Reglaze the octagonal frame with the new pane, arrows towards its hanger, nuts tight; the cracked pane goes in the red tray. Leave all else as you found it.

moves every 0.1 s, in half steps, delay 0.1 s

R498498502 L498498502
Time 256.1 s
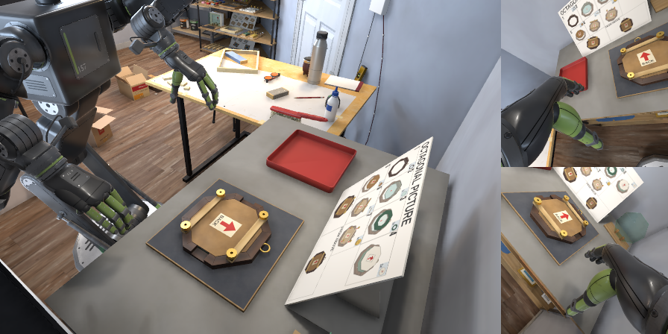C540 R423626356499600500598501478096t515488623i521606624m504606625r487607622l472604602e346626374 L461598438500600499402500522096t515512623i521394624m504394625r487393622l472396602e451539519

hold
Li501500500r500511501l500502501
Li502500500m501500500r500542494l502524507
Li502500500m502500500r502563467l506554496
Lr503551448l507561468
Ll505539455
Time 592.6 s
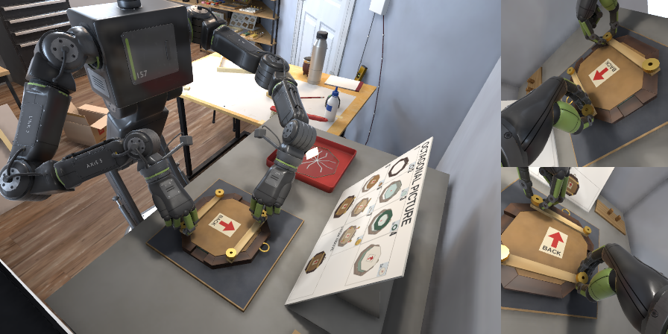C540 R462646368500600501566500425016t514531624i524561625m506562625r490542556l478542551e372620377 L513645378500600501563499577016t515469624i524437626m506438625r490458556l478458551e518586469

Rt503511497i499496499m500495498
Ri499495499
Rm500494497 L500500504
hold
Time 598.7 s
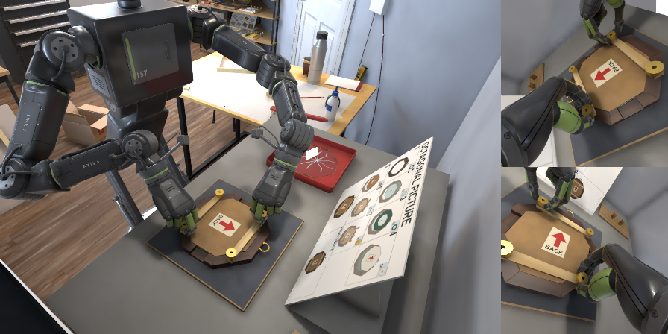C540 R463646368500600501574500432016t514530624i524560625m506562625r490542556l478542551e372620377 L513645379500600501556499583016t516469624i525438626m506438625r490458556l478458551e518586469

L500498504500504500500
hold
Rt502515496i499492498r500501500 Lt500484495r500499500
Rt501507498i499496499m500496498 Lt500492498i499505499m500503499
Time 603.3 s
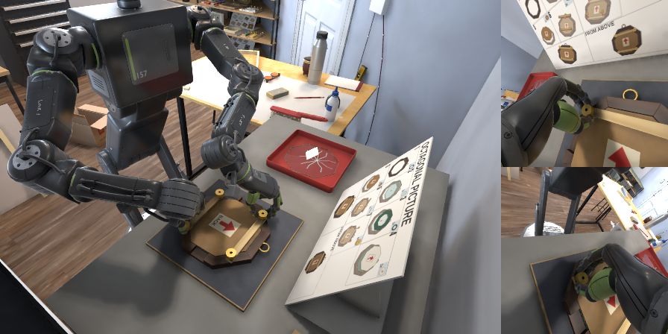C540 R462647368499600500493500600017t515530624i524562626m506563626r490541561l479540555e397597363 L512645378501600501400501492017t516469624i524436625m506437625r490460563l479461556e500587452

R500500502500616498500t501515496i498492498m499491497l500500498 L502498504500608500500t500485495m500507497r500500497l500500498
R500498502500618498500t502517494i498491497m499491496r500501497l500501498 L502498504500612502500t501483495i499507498l500500498
R500498502500612498500t502517495l500501498 L502498502498606502500m500508497r500499497l500500498e557490568
R500498502500602498500r499501498 L502498502498596502500t500484495l500499498
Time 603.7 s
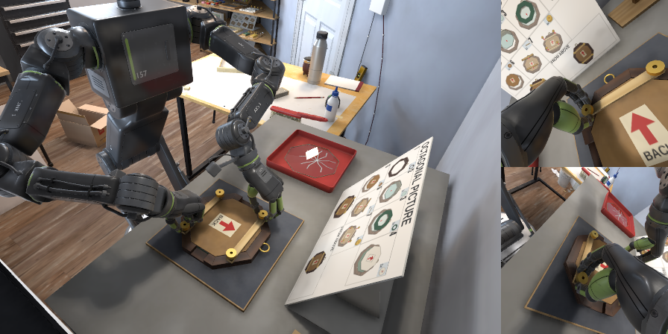C540 R462647368498600500567501574017t515530624i524561626m506562626r491541558l479540553e376598362 L513645378501600501422500562016t516468624i524436625m506437625r490460559l479460553e516587467

R500498502500592498500r499501499l500501499e447500510 L502498502500588502500r500499498e530478537
R500498502500584498500e466524518 L500498502500580502500
R500498502500578498500e485552531 L500498502498574502500
R502498502498574500500e502572540 L502498502498570502500r499499499l500499499
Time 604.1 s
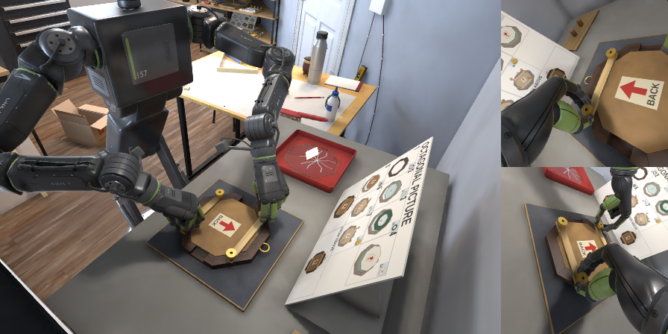C540 R462647368499600500599501514016t516530624i524561625m506562625r490542556l478541551e364599365 L513645379501600502476498597016t516468624i524436625m506436625r490459557l479459551e524582475

R500498502498572500500e515576544 L502498502498568500500
R500498502500574500500 L502498502500568500500
R500498502500574502500t501516495m500492497r500501499 L500498502500568500500t500484495r500498499
R500498502500570502500 L500498502498566500500
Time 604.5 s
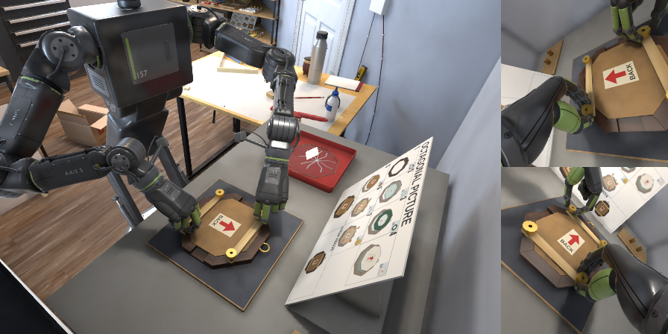C540 R462647368500600501592500461016t516530624i524561625m506562625r490542556l478541551e365613373 L513646379501600502527498596016t515468624i524437625m506436625r490458556l478458551e523584475

R500498502498562500500 L500498502498558500500
R500498504498546500500t501514496i498492498m500493498 L500498502500544500500
R500498504500522500500t501511497i498494498m500494498 L498498504500524500500
R500498502500506502500
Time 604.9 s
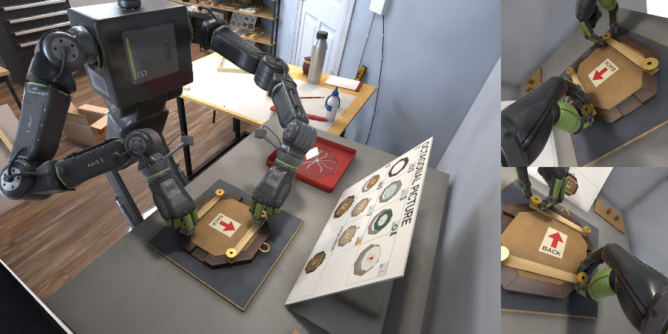C540 R463646368500600500566500425017t515530624i524561626m506562626r490543556l478541551e373621378 L513646379500600501563499577016t515468624i524437625m506437625r490457556l478458550e517587468

hold
Ri499493498
Rt501506499i499496499m500496499 Lt500491498i499504499m500505499
R498498502500498500500t500501500i500499500m500499500 L498498502500498500500t500499500i500501500m500501500
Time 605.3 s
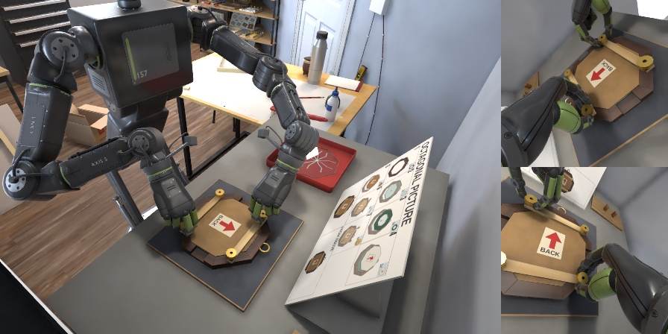C540 R463646368499600500564501423017t515530624i524562626m506562626r490543556l478541551e374621378 L513646379500600501566499575016t515468624i524437625m506436625r490457556l478458550e516587467

R498498502500494500500t500498500i500502500m500502500 L498498504500494500500t500502500i500498500m500498500
R498498502500486500500t500496500i500504500m500504500 L498498504500486500500t500503500i500496500m500496500
R498498502500470500500t500496500i500505500m500505500 L500498504500470500500i500496500m500496500
R498496502500448500500m500504500 L500496504500450498500t500502500i500498500e529486533
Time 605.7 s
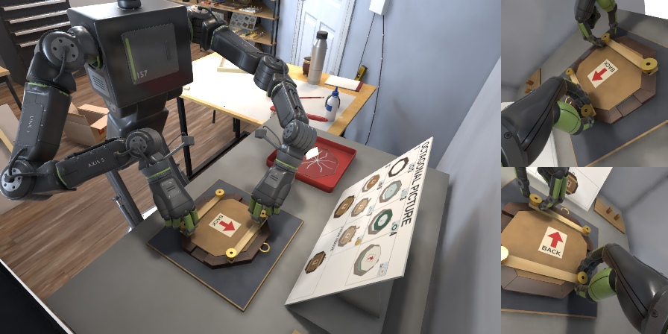C540 R462647368499600500570501428024t515527625i524565626m506565626r490543556l478541551e373620377 L513646379500600501560499580023t515471624i524434625m506434625r490457556l478458550e517587468

R498494502500432500500t500499500i500503500r500500503l500499502 L500492504500436498500t500502500m500499500r500501502l500501501
R500492502500426498500r500499504l501498505 L498492504498430500500t500502500r500504504l501502505
R500494502500426498500r500498507l500499504 L498496502498430502500i500499500r500501505l500501504
R500496502500426500500e488446466 L498496502498432502500r500501503l501502504
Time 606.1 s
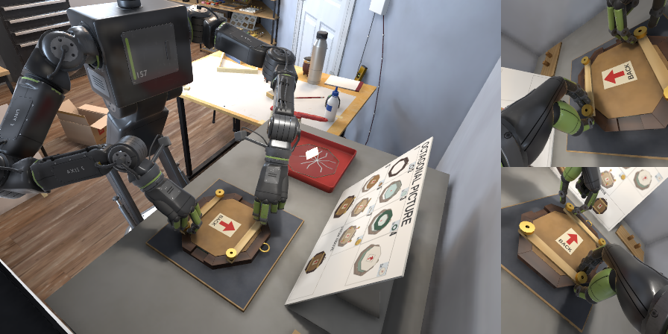C540 R462646368499600500595501470029t515525625i524568626m506568626r490542559l478540554e365612373 L513645379501600501517499599026t514473624i524433625m506432625r490459559l478460553e523583475

R502496502500426500500r500501503l500500502e498432460 L500498502500432500500r500499504l500501504e498494496
R500496502502420500500r500500502e512438463 L500498504500424500500l501501504
R500496502502414498500r500500502 L500498502500418500500r500499503l500499503
R500496502502406498500r500499503l500500502 L500498502500410500500r500500502l500500502
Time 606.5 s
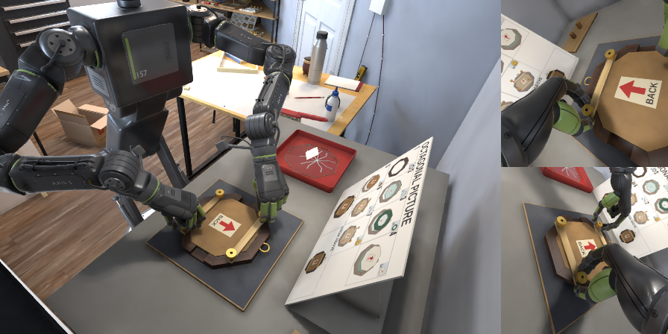C540 R462646368498600500596502527029t515525625i524569626m506568626r490541564l478540557e365600365 L513645379501600501464500593027t514474624i524432625m506432625r490459563l479461558e524581475

R502498502500398500500r500500502 L498496502500402500500l500500501
R502498502500390500500r500499501 L500496502500396498500r500501501e445510432
R502498504500386500500l501500501 L500498502500392498500r500501501
R500496504500388500500 L500498502500394500500
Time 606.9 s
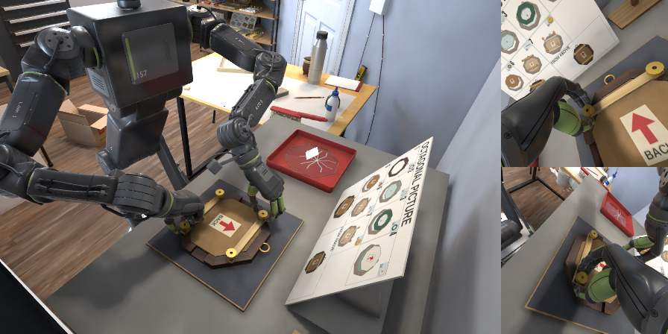C540 R462646368499600500551500586029t515525625i524569626m506568626r490540566l478540559e378600363 L513644378501600500412501547027t514474624i524432625m506432625r490459565l478461559e516583465

R500498504500394502500 L496502504500400500500e410508424
R500500504498406502500e590476506 L496502504502412500500
R500500502498440502500l500499500 L495500506502444500500t501501500
hold
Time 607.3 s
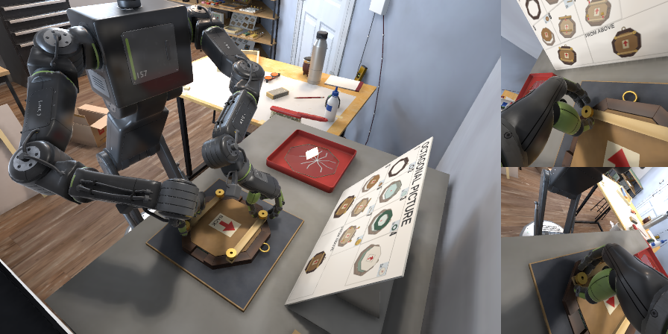C540 R462646368500600500481500598029t515525625i524569626m506568626r490540566l479540559e398597363 L513645378501600500402501480027t515474624i524432625m506432625r490460566l478461559e499585450

hold
hold
hold
hold
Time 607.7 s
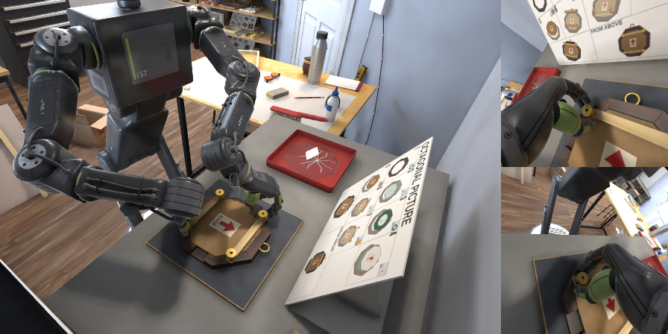C540 R462647368499600500478500598029t515525625i524569626m506568626r490540566l479539559e401596363 L512645378501600500403501477028t515475624i524432625m506432625r490460566l478461559e496585449

Rt500506500i500493500m500494500 Lt500495500i500504500m501505500
L500498504
Ri500493500m500493500 Lt500495500m500505500
Rt500505500i500493500m500499499 Lt500495500i500504501m500501500
Rt500503499i499497499m500496498 Lt500499499i500499500m500501499
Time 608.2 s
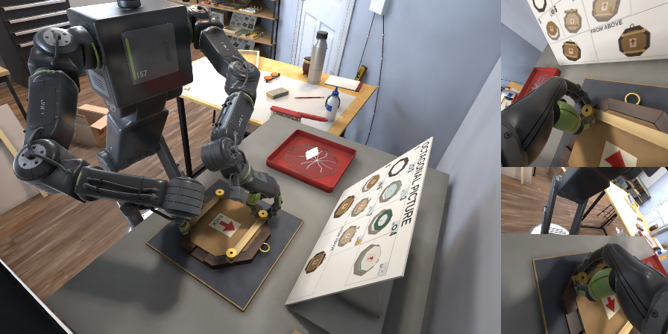C540 R462647368499600500478500598019t515529625i524562626m506564627r490540566l479539559e401596363 L512645378501600500403501477020t515471625i524435625m506436626r490460566l478461559e495585449

Rt501510497i499495498m500493497r500501498l500501499 Lt500493498i499503499m500504498r500500499l501500499
Rt501513496i498494497m500492497r500500497l501500497 Lt501487496i499506498m499508497r500500497l501500497
Rr500500497l501501497 Lt501484495i499508498m499509497
R500498504500516500500t501511497m500492497r500500497 L500498504500514500500r500500497l501500497
R500498504500544500500r500500497l501501498 L502498504500540500500t501484495i499508497m500508497r500500497l501500497
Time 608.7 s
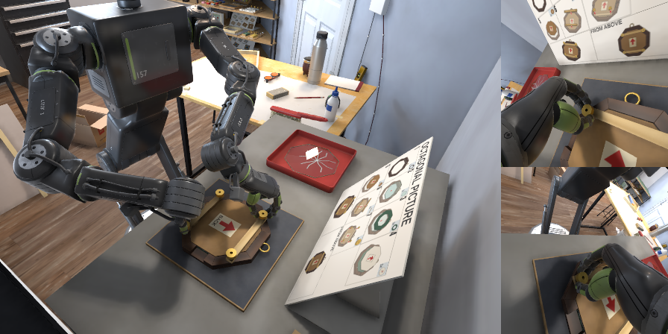C540 R462647368499600500478500598016t515531624i524561626m506564626r490540564l479539557e401596364 L512645378500600501403501477017t516469624i524436625m506437625r490460564l479461558e495585449

R502498504500574500500r500500497l500500498e439508491 L502498502500570500500
R502498504500600500500 L502498502500594500500r500500497l500500498
R500498502498614500500t501513496i499493498r500500497l500500498 L502498504500608502500i498507498l500500498e582490575
R500498502498620498500t501515495m500492497l500501498 L502498504500612502500r500499497l500499498
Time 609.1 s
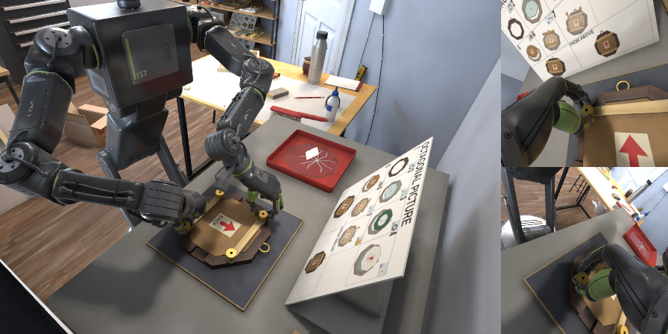C540 R462647368498600500528501596016t515530624i524561625m506563626r490540560l479540554e388598362 L513645378501600501403501524016t516468624i524437625m506438625r490460560l479461554e508585458

R500498502500612498500t501517494i499492497m499491496r500501498l500501498 L500498504500606502500e557484567
R500498502500602498500r500501498l500501498 L500498504498596502500
R500498502500594498500t502516495 L500500504500590502500t499485495r499499499l500499499e530482539
R500498504500584498500m500491497r499501499l500501499e464522518 L500500504500580502500
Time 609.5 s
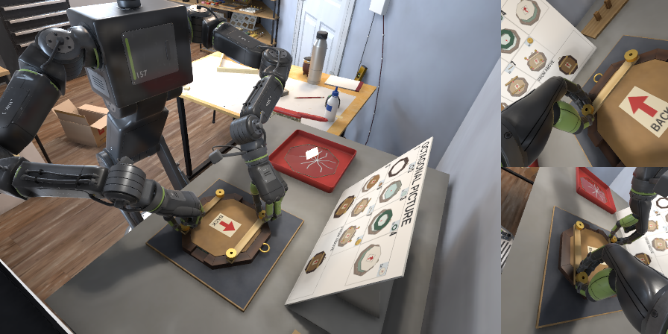C540 R462647368498600500589502545015t515531624i525561625m506563625r490541558l478541552e368598363 L513645378501600501447500585016t516468624i524436625m506438625r490459557l479460552e521582472

R502496504500576498500e483552530 L500500504500570502500
R502496504500572500500e500572540 L500500504500566502500i499509497r500499499l500499499
R500498504500572500500r500502499e512570539 L500500502500566502500
R500498504500570500500 L502500502500566502500
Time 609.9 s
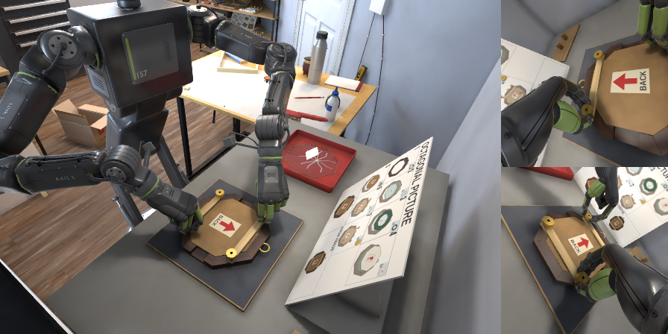C540 R462647368500600500600500495015t515531624i525560625m506562626r490541557l478542551e363606369 L513646378501600501494499600016t515467624i524436625m506437625r490458557l479459551e524580476

R500498504500570500500 L500498504498566500500
R502498502500570502500 L500498504498564500500
R500498502500564502500 L500498502500560500500
R500498504500552502500 L500500502500550500500
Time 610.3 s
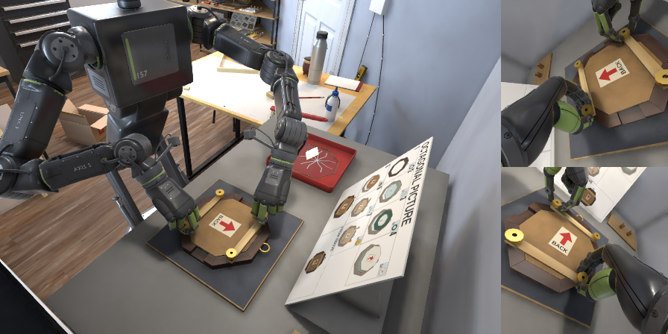C540 R462647368500600500581500441015t515531624i525560625m506563626r490543556l478542551e368617375 L513646378501600501546499589016t515468624i524437625m506438625r490458556l478458551e521585472

R500498504500530502500 L498498504500530500500
hold
hold
R500498504500500500500
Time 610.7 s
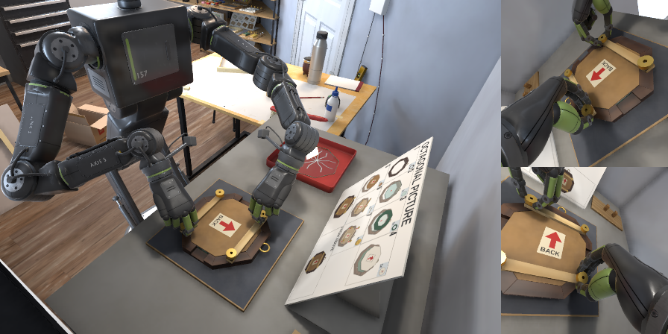C540 R463647368500600500564500423015t515531624i525561625m506563626r490543556l478542551e374621377 L513646378500600501566499575016t515468624i524437625m506438625r490458556l478458551e516587467

hold
Rt502511497i498494499m500494498 Lt501489497i499505499m500505498r500499500
R500496504t501503499i499498499m500498499 Lt500497500i500502500m500502500r500499500
R500496502500496500500t500499500i500501500m500501500 L500498504500496500500t500501500i500499500m500499500r500501500
R500496502500488500500t500497500i500503500m500503500 L498498504500488500500t500503500i500497500m500497500r500501500
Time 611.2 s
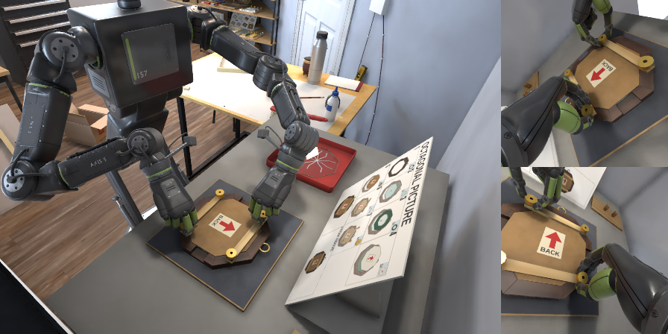C540 R463647368500600500564500423017t515531624i525561625m506564626r490543556l478542551e374621377 L513646378500600501566499575017t514469624i524437625m506437625r490457556l478458551e516587467

R498496502500476500500t500495500i500506500m500506500 L500498504498476500500t500503500i500496500m500496500e518492520
R498496502500456500500t500495500i500507500m500505499r500499502l500500503 L500496504500458500500t500502500i500497500m500497500
R498494502500438500500t500497500i499504500r500498506l501498505 L502492504500440498500t500502500i500500499m500498500
R498494502500430500500m501500500r500498504l501497505 L498494504500434500500t501502500i499500500r500502503l500501501
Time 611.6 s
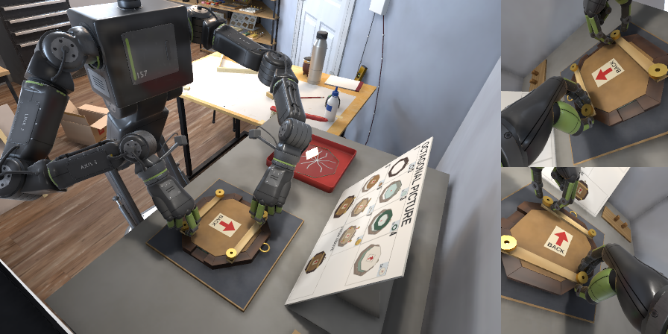C540 R462646368499600501581501441028t515525624i525568625m506569625r490542557l478542552e370618375 L513646379501600502546498589024t514472624i524433625m506433625r490458556l478458551e520585471

R498494502500428500500r500497504l501498504 L498494504498434500500i500499501m500499500r500501506l500502505
R500496502500428500500r500498503l500500503e483452472 L498496504498432500500r500501505l500501504e509496513
R502496500500428498500r500499503l500500503e492438463 L498496502498432502500t500501500m501499500r500500503l501501506
R500498500500424498500e504434462 L500500502500428502500r500500502
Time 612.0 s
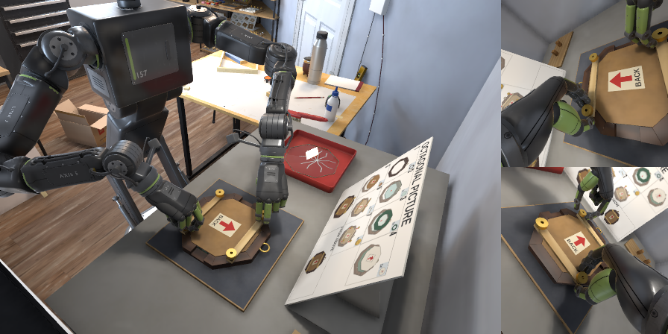C540 R462646368499600500600501490029t514525624i524568625m507569626r490539563l478539558e364608370 L513645379501600501498499600026t515474624i524432626m506432625r490460561l478460555e524580476

R498498500500418500500r500500502e521452470 L500498502500422500500r500500502l501501504
R500496500500412500500r500501502 L500496500500416498500r500500502l500500502
R500496502502402500500 L500498502500406498500r500500502l500500501
R502496502502394500500 L500498502500398500500r500500502
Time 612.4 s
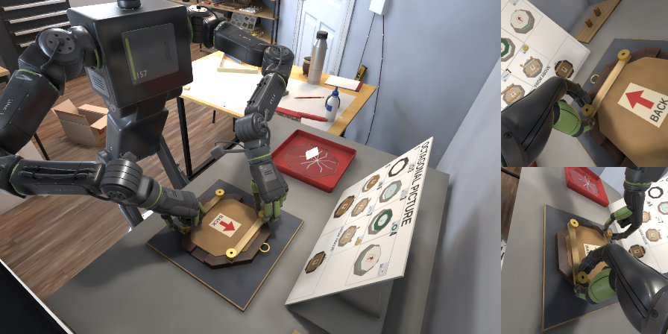C540 R462646368499600500587502550029t514525624i524568625m507569626r490540565l478539559e368599364 L513645378501600501443500582027t515474624i524432626m507432625r490460564l479461559e522581473

R502496502500386500500 L498498502500394500500r500500502
R502498504500384500500 L498498502500392498500
R500500504500390500500 L498500504500396498500
R500500504500398502500e598480507 L498500504502404500500
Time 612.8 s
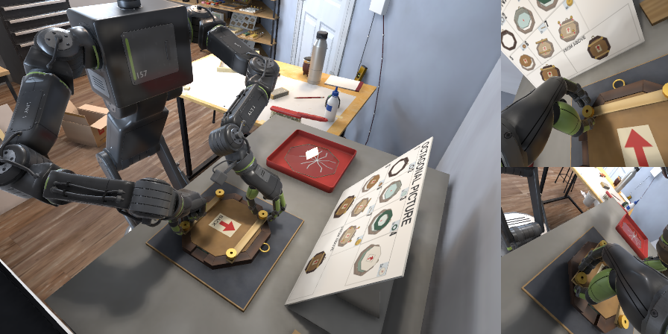C540 R462646368500600500522500598029t514525624i524568625m507568626r490540566l478539559e387599363 L513645378501600499402501519027t515474624i524432626m507432625r490460566l479461559e510585459

R498500502498422502500 L497502506502428500500
R498498502498462502500 L497500506502464500500
Re512490499
hold
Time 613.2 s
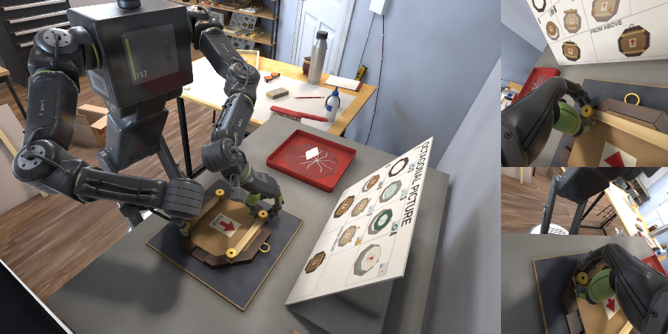C540 R462647368499600500477499597029t514525624i524568625m507568626r490540566l478539559e401597363 L513645378500600501403501477027t515474624i524432626m507432625r490460566l479461559e495586449

hold
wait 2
R500498502t501504501i500495500m500494500 Lt500495500i500506500m500505500
hold
Rt500505500i500495500m500494500 Li499506500m500505500
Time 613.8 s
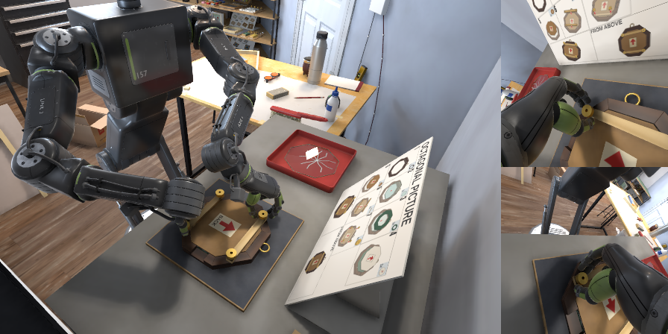C540 R462647368499600500478500598027t515526624i524567625m507567626r490540566l478539559e401595363 L513645378501600501403501477026t515474624i524433626m507433625r490460566l479461559e495586449

Rt500506500i500495500m500494500 Lt500499500i499502499m500505500
Rt500502499i500495500m500499499 Lt500501500m500505500
Ri500494500 Lt500497499i500504499m500501499
Rt500508498i499497499m499494498 L498498504t501490498i499507499m499503498r500500498l500500498
Rt501514497i499496498m499491498r500500497l501500497 Lt501486496i499508498m499504497r500500497
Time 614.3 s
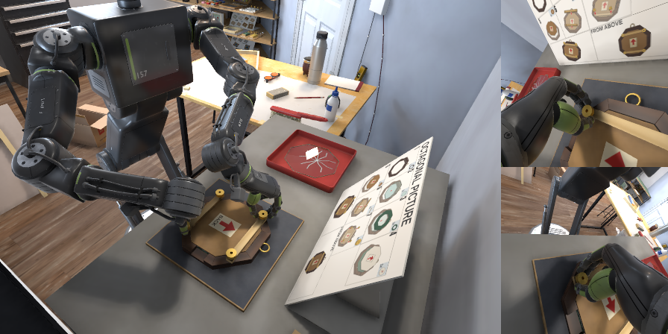C540 R462647368499600500478500597019t515528625i524561626m507563626r490540566l478539559e401595363 L513645378501600501403501477019t515472624i524437625m507438626r490460566l479461559e495586449

R500498502500504500500t501515496i499495497m500491497 L498498504500504500500t501488497l501500497
R502498502500528500500m500492497r500500497 L500498504500528500500t501488496i499509497m500505498r500500497e530496517
R502498502500558500500r500500497l501500498 L500498504498556500500t501488497r500500497l501499498
R502498502498590498500i499494498m499491496l501500498 L502498504498582500500r500500497l500500498
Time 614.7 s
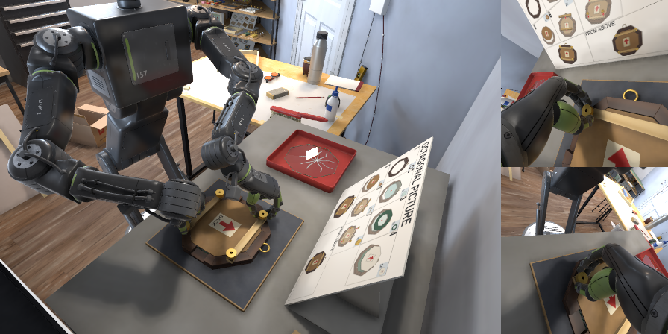C540 R462647368499600500492500600016t516531624i524561625m507563626r490540563l479539556e399596363 L513645378501600501400501491016t515469624i525437626m506438625r490460562l479461556e498586450

R500498502498610498500t500515496i498493498m499490496r500500497l500500498 L502498504500602502500m500506498r500500497l500500498e583488569
R500498502500618500500t500513496m499491496r500500497l500500498 L500498504502610502500t501487496i498509497l500500498
R500498502500616500500t500515495l500500498 L500498504500610502500t501485495i497510497r500499497l500499498
R500498502500608498500t501517495i499492498m500490496r500501498l500501498 L500498504498602502500t500484495i497511497m500507497l500499498
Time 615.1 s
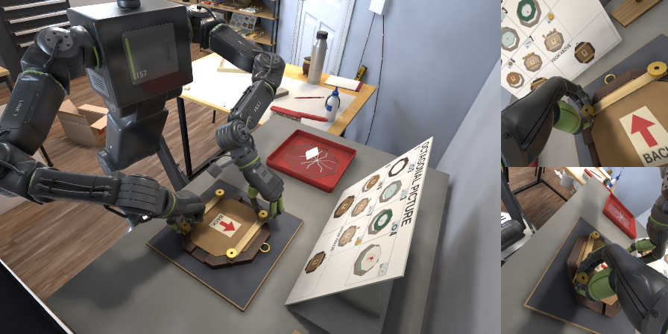C540 R462647368498600500566501576016t515530624i524561625m506562626r490540559l479539554e380598362 L513645378501600501420500560016t516469624i525438626m506438625r490460559l479460553e515584464

R500498502500598498500t501518494 L500500504498592500500e535486546
R500498504500590498500r500501498l500501499e455506511 L500500502500584500500t500485495r499499499l500499499e523476529
R500498504500580498500r499501499l500501499e473534523 L502500502500576502500r499499499l500499499
R500498504500574500500e490560533 L502500504500570502500
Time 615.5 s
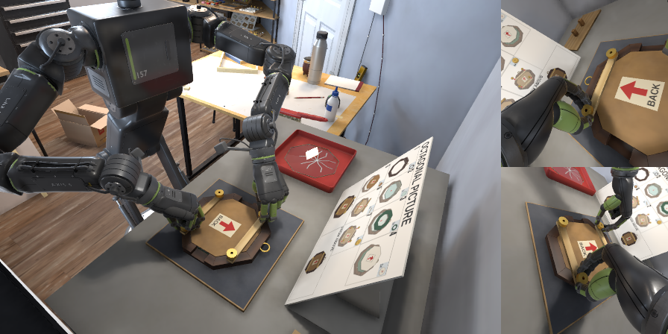C540 R462647368499600500599501515016t515530624i524560625m507562626r490541557l479541552e365598364 L513646378501600501475499597015t515468624i524438626m506438625r490459557l478459552e523581474

R500498504500570500500e508574541 L502498504500564502500
R500498504500570500500m499489495r500502499l500501499e518572542 L502500502500564500500r500498499
R500498504500572502500 L502500502500566500500
R500498504500572502500 L502498502500566500500
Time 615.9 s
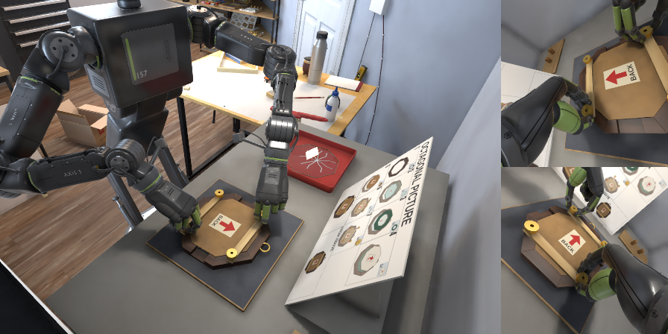C540 R463647368500600500595500470016t514531624i524560625m507563626r490542557l478541551e364611372 L513646378501600501518499598015t515469624i524438626m506439625r490458556l478458551e524581475

R500498504500566502500 L502500502500562500500
R500498504500560502500 L502500504500556500500
R500498504500542502500 L502498504500540500500
R498498504500518502500 L500498504500518500500
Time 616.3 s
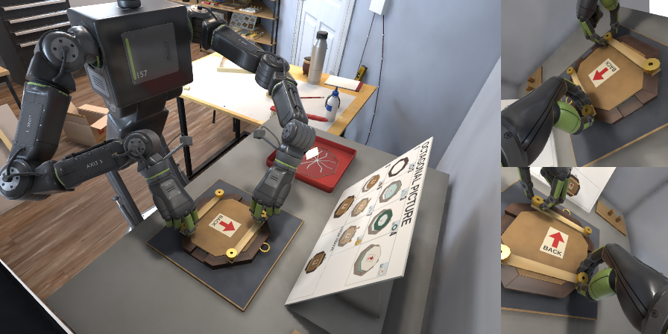C540 R463647368500600500567500426016t514531624i524560625m506563626r490543556l478542551e372620377 L513646378500600501562499578015t516469624i524438626m506439624r490457556l478458551e518586469

Rt502515496i498494497m500490496
Rt502513497i498494498m500491497
Rt502514496 Lt499485495m500506498
Rt501507498i500497499m499495498 Lt499493498i499505498m500503499
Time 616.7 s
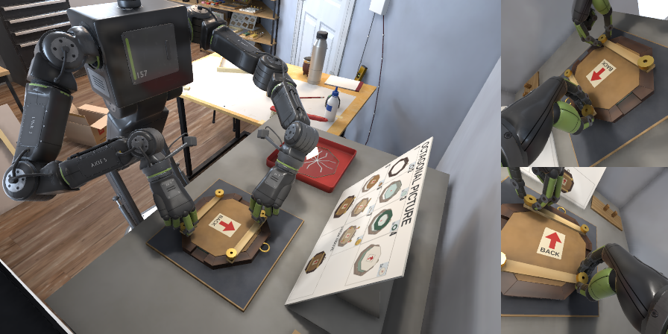C540 R463647368500600500564500423016t515531624i523561625m507563626r490543556l478542551e374621378 L513646378500600501566499575015t516469624i524438626m506439624r490457556l478458551e516586467

R500498502500496500500t499500500i501500500m499500500 L500498504500498500500t500501500i500499500m500499500
R500498502500490500500t500498500i500502500m500502500 L500498504500492500500t500502500i500497500m500498500
R498498502500484502500t500496500i500504500m500504500 L499498506500484500500t500504500i500496500m500496500
R498496502500466502500t500495499i500507499m500506499r500499502l500499502 L499496506500466498500t500504500i500496500m500496500
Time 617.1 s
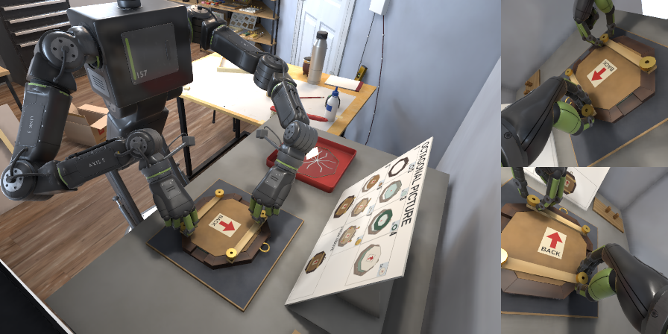C540 R463647368500600500567500426020t515529625i524563626m506565626r490543556l478542551e373621378 L513646379500600501562499578020t515471624i524435626m506437625r490457556l478458551e517586468

R498494502500444500500i500507500r500497504l500499503 L500496504500448498500t500502500e528484535
R498494502500432498500t500499500i500504500m500502499r500498506l501498506 L498492504498436500500
R498494502500430498500i500500501r500499504l501499503 L496494504498432500500t500501500i500498500m500499500r500502503l501502502
R500496502500428500500i500499500m500499500 L496496504500434502500i499499499r500501503l500502505e513478513
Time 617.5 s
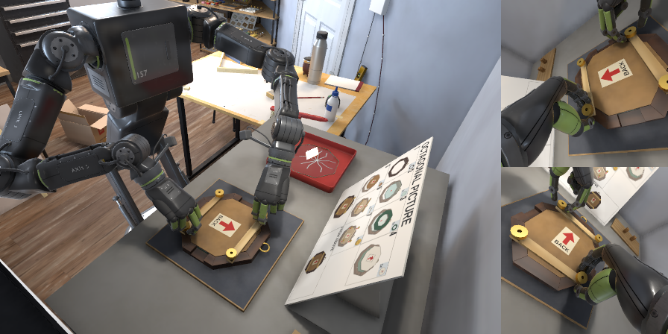C540 R462646368499600500591501459030t515525624i524569625m506569625r490540561l478540555e366615374 L513645379501600501528499596026t515473624i524432626m506433625r490457556l478458551e523583474

R500496502500428500500r500500502l500500502e490446467 L496496502500434502500m500499500r500502506l501502505e502502504
R502496502502426500500e499430458 L500498502500432500500r500501505l500500503
R500496502502420500500r500500502e514440463 L500498502498424500500r500501504l500500502
R500498502502412498500r500500502l500500502 L500496502498416500500l500500502
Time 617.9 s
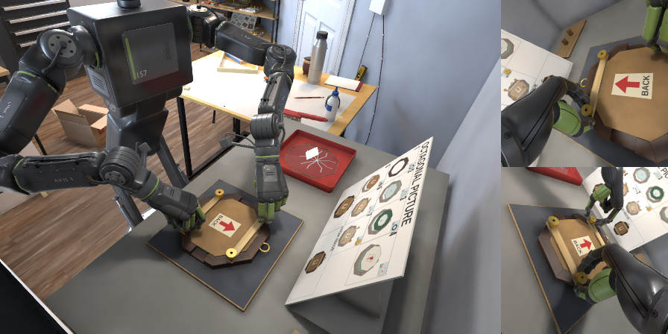C540 R462646368498600500600502505028t515525624i524568625m506569625r490540563l478540557e364603367 L513645379501600501485499599028t515474624i523431625m506432625r490459562l479461556e524581476

R500498502500404498500r500500502 L500496502500408500500i500501500r500500502
R500498502500396500500r500500502 L500496500500400500500r500500502l501500502
R500496502500390500500l501499501 L500498500500394498500
R502496502500384500500 L498498502500392498500r500501501e428510422
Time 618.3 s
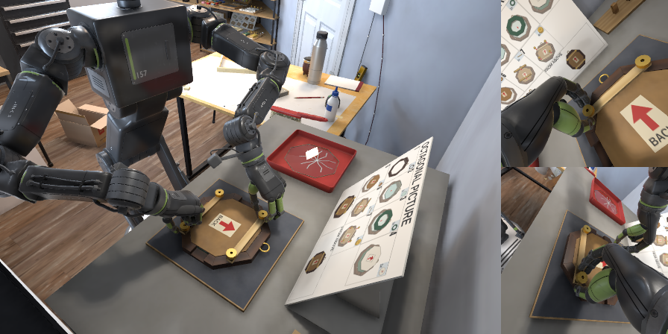C540 R462646368499600500566501575028t515525624i524568625m506569625r490540566l478540559e374600363 L513645378500600500420500561027t515474624i523432625m506432625r490459565l479461559e519584469

R502498504500388500500 L498500504500396500500l500500501
R500500504500394502500 L498500504502400500500r500500501
R500502504500408502500e586474505 L497502506502414500500
R500500502498446502500 L495500506502450500500
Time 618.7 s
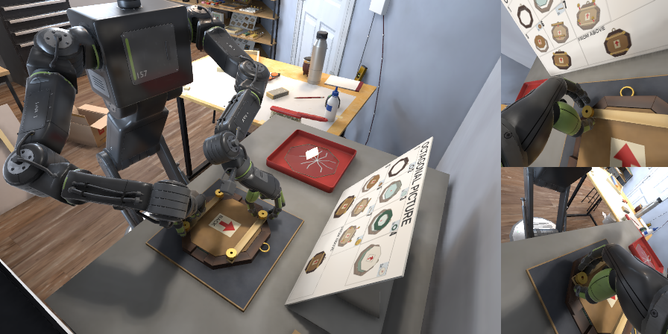C540 R462647368500600501492499600028t515525624i524568625m506569625r490540566l479539560e395599363 L513645378501600500400501491027t515474624i523432625m506432625r490460566l479461560e502586453

hold
L497500506500496500500
R500496504
L500498504
